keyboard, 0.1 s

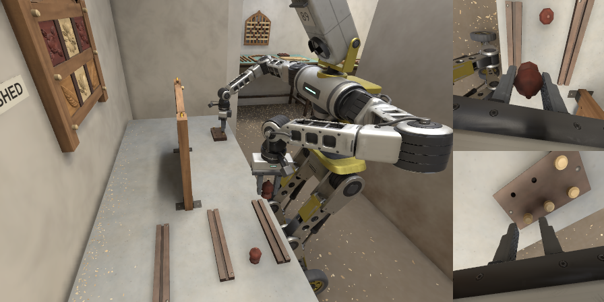R -1 622 1274, 0 100 0, 14 0 99, 32. L 138 473 545, 0 100 0, -100 0 -3, 37. Base. Camera 695, 1 53 85, 100 -3 0

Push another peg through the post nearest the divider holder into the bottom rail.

R> f4 L> x10
